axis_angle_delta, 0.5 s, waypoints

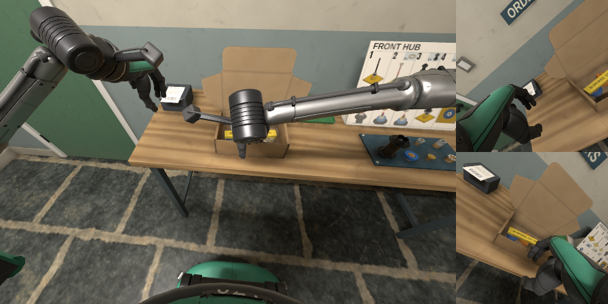R 436 -13 146, 0 -2 -100, 98 -17 1, 38, tips 15 20 125, 24 73 125, 7 73 126, -10 41 66, -21 39 60. L 507 226 236, 12 -1 -99, -99 1 -12, 38, tips 15 -20 124, 23 -73 125, 6 -73 125, -10 -40 66, -21 -39 60. Base. Head 5 45. Camera 135 6 507, 61 6 -79, 8 -100 -1

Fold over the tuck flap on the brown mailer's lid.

right position: 12.3 -13.2 7.3; rotation: 0.93 -0.32 -0.17 21.2; gripper: 3.9; thumb: 0.0 0.0 0.0; index: 0.0 0.0 0.0; middle: 0.0 -0.1 0.0; little: 0.0 0.0 0.0
left position: 9.2 -12.9 7.1; rotation: -0.04 -1.00 -0.06 8.7; gripper: 3.8; thumb: 0.0 0.0 0.0; index: 0.0 0.0 0.0; middle: 0.1 0.0 0.0; ring: 0.0 0.0 -0.1; little: -0.1 0.0 0.0
base: 0.0 0.0 0.0
head: 0.0 -0.1
